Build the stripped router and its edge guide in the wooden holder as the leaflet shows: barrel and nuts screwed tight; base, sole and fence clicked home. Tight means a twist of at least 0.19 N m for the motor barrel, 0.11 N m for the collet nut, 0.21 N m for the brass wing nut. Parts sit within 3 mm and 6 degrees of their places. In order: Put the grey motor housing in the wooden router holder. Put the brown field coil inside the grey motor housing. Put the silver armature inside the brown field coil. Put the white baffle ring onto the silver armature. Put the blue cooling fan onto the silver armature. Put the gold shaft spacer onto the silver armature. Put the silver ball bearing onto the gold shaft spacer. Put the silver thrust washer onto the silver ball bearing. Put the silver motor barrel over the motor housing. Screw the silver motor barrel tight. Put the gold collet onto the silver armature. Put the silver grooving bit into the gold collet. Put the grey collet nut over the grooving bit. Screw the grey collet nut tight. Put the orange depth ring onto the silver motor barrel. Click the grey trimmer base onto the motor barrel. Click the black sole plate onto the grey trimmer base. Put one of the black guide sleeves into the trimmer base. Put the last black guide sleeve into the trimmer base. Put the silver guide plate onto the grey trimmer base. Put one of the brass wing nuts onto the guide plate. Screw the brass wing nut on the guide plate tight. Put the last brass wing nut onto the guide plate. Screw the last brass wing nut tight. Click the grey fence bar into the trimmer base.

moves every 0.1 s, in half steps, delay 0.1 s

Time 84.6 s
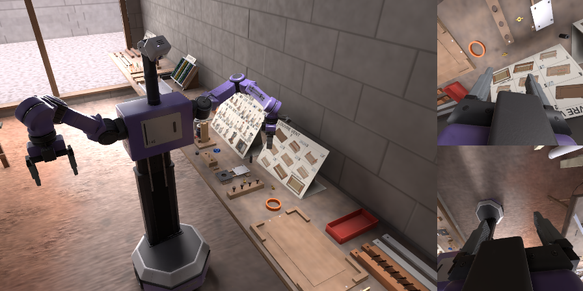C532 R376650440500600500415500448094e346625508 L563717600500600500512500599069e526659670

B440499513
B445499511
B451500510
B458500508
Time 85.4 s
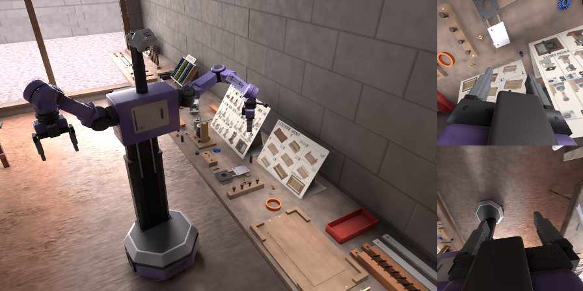C532 R365650470500600500418500443094e329625539 L542717640501600500506500600069e499659712

B498500502
B500500506
B500500513
B500500521
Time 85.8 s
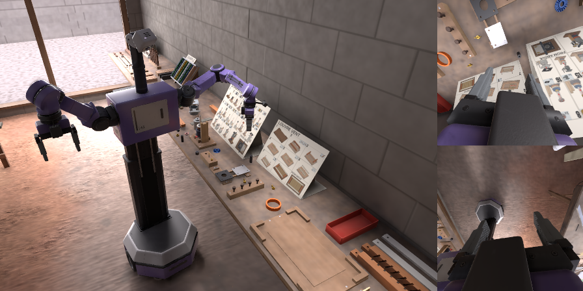C532 R367650470500600500419500441094e329625540 L541717644500600500504500600069e497659715

R501496506 B500500528
L501500504 B500500535
R504500499 B500500542
B500500548
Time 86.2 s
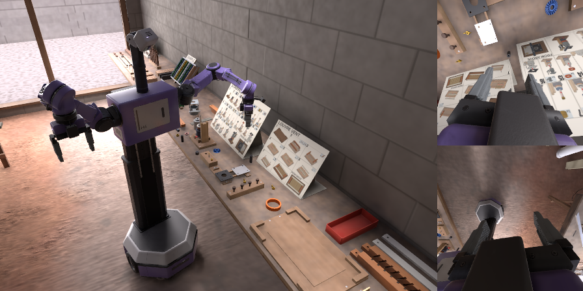C532 R382650469500600500425500434094e337625535 L540717658501600500495500600069e490659723

R502500500 L500500502 B500500553
B500500559
R502498502 B500500564
R502500502 B500500569
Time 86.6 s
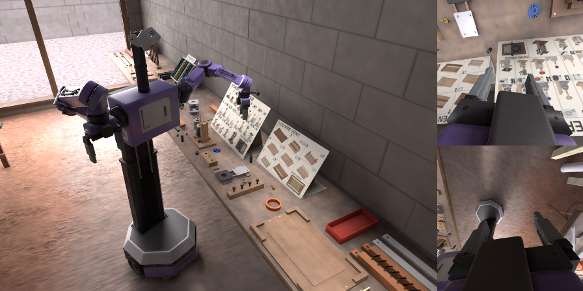C532 R410650470500600500436500423094e354625528 L535717682500600500479500598069e476659737

B500500573
B500500577
R500500500 B500500579
L498500502 B500500582
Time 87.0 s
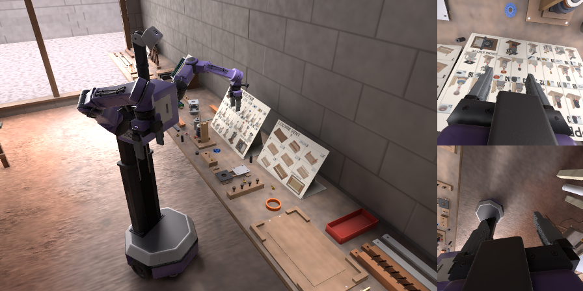C532 R442650476500600500452500412094e378625522 L524717708500600500461500592069e453659753

B500500584
B500500586
B500500586
B500500587
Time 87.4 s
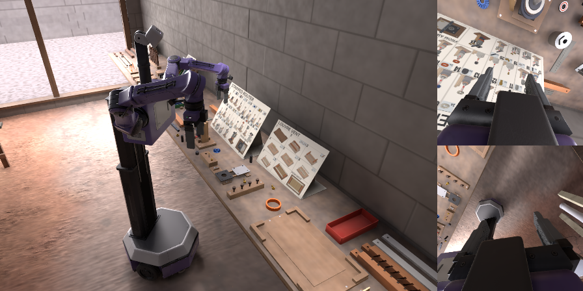C532 R485650496500600500478500402094e407625523 L499717742500600500437500578069e423659764

L498500500500498500500 B500500586
B499500585
B499500584
B500500582
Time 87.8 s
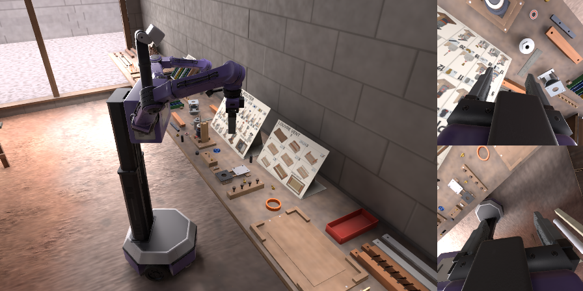C532 R517650524500600500503500400094e435625530 L470717766500600500419500559069e389659768

L500498500 B500500580
B500500576
B500500572
L500500498 B500500568
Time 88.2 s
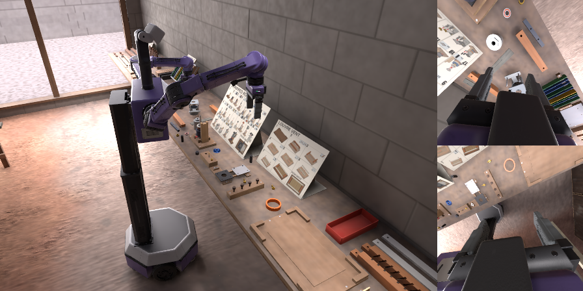C532 R540650556500600500526500404094e460625544 L438717781500600500408500538069e359659764

L500500498 B500500564
B500500558
B500500552
R500500498 L502500500 B500500547
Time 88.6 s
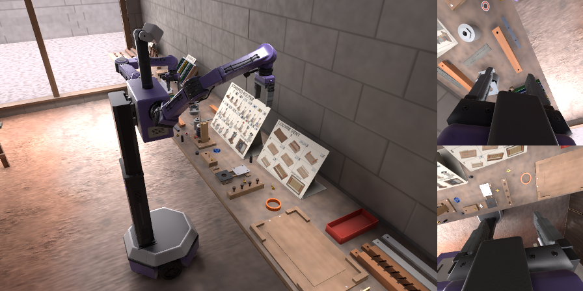C532 R552650585500600500543500410094e476625558 L411717787500600500402500521069e336659755

B500500541
L502498500500502500500 B500500534
R499500496 B500500527
B500500521
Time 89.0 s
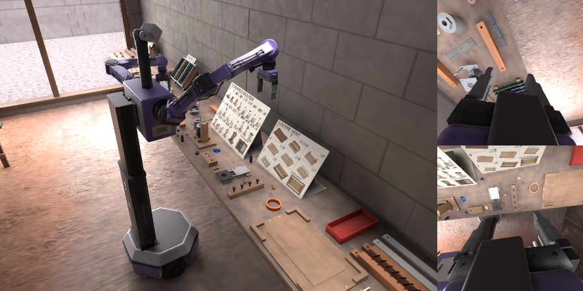C532 R557650602500600500553500415094e485625569 L396717788500600500401500511069e322659748

L502500498 B500500514
R499500496 L504500499 B500500507
hold
L502500500
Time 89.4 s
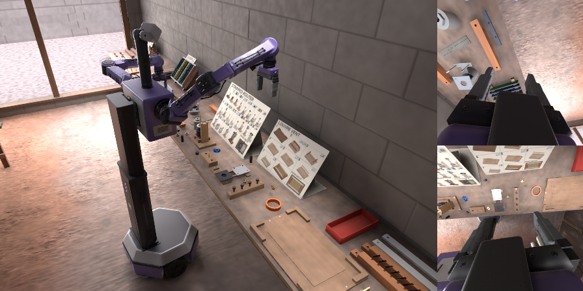C532 R558650609500600500557500418094e488625573 L389717788500600500400500507069e317659744

hold
hold
hold
R490518514500492500470
R480538527500482500500
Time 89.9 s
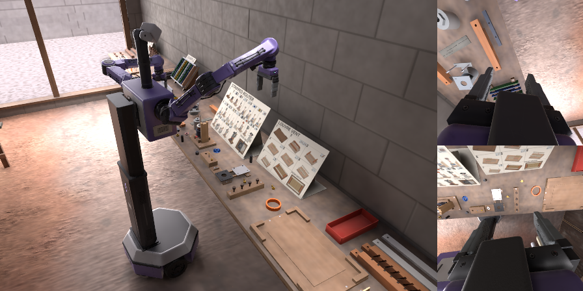C532 R558650609500600500557500418094e488625573 L389717788500600500400500507069e317659745

R466566545500468500500
R454586561500456500500
R446602572500450500500
R442608577500446500500
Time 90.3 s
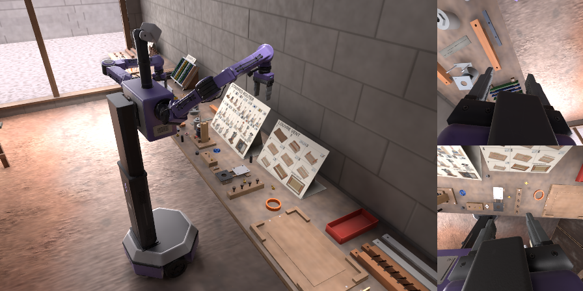C532 R553660616500600500570500428064e489628568 L390717788500600500400500507069e317659745

R440610577500446500500
R438610577502446502500
R438612577502446502500
R438612577502446502500
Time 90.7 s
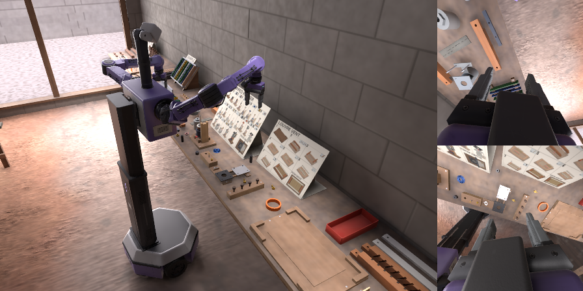C532 R545676627500600499586499449064e492634564 L390717788500600500400500507069e317659745

R438612577502444500500
R436612578502444500500
R436612578502444500500
R436612578500444502500
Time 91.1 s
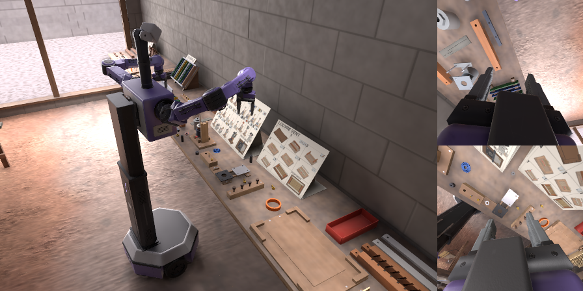C532 R534695640501600499598499480064e496639565 L390717788500600500400500507069e317659745

R436614578500444502500
R436614578500444502500
R436614578502444500500
R436614576502444500500
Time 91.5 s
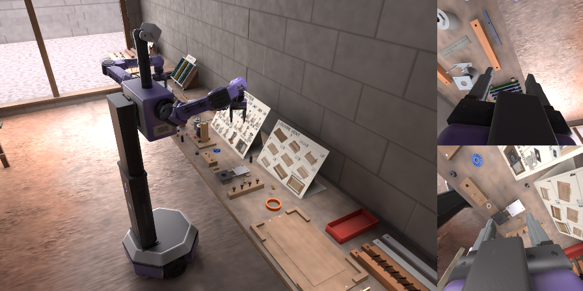C532 R526711651500600499600500507064e501642573 L390717788500600500400500507069e317659745

R434612576502444500500
R434612576502444502500
R432610578502442502500
R430610578502442502500
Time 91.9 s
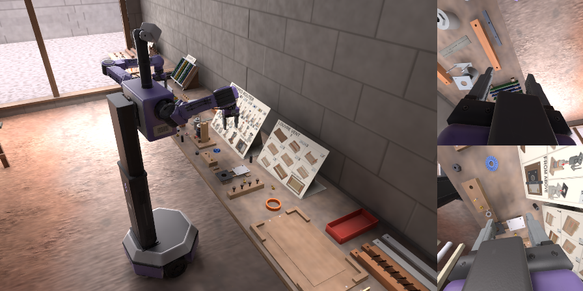C532 R514730665500600499592500540064e506645585 L390717788500600500400500507069e317659745

R431608580502440500500
R430608578502442500500
R430610578502442500500
R434612576502444500500
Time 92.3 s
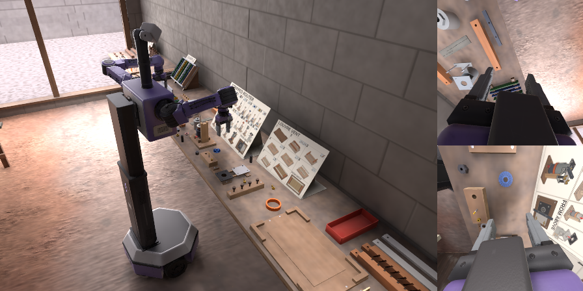C532 R503747677500600499575500566064e510651602 L390717788500600500400500507069e317659745

R442618565502452500500
R456620549502462500500
R474608530
R488586514
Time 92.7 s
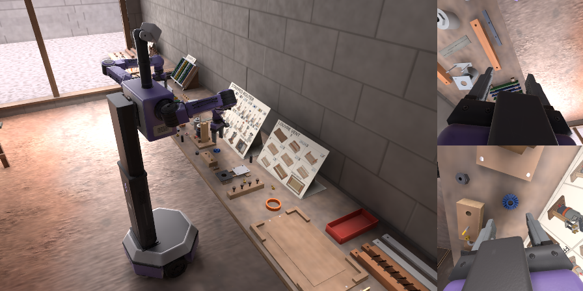C532 R495763686500600500558500582064e509662618 L389717788500600500400500507069e317659745

R497554505
R498528502500498500500
hold
R500504500
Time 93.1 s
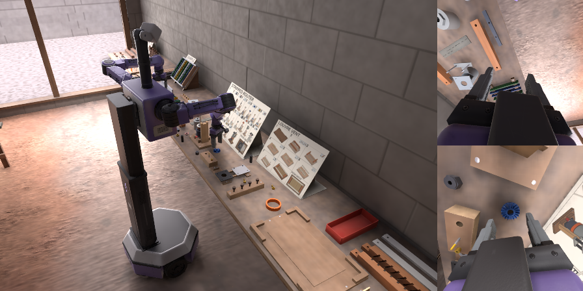C532 R494774688500600500553500584064e509669622 L390717788500600500400500507069e317659745

hold
hold
R502512500
R500526502
R500544502
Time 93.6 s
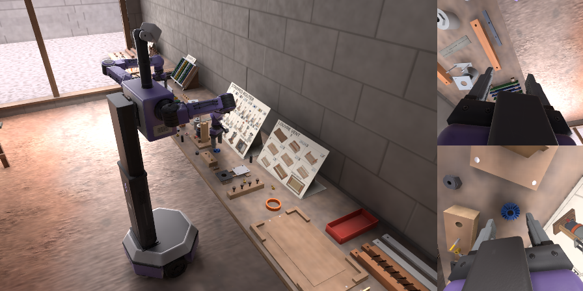C532 R494775688500600500553500585064e509669623 L390717788500600500400500507069e317659745

R500556502502498500500
R500554500
R500546500
R500528498
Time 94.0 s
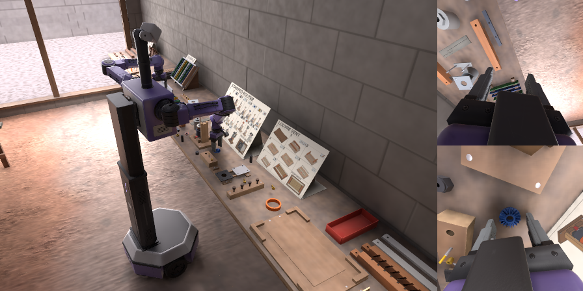C532 R494782688500600500553500585064e508674625 L390717788500600500400500507069e317659745

R500514500
hold
hold
hold
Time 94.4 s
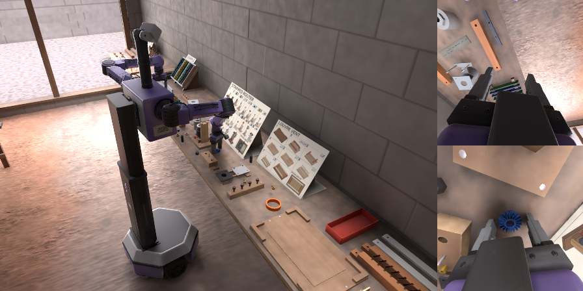C532 R494786688500600501552500585064e508677625 L390717788500600500400500507069e317659745

R500500500500500500460
R500500500500500500460
R500500500500500500460
R500500498500500500490
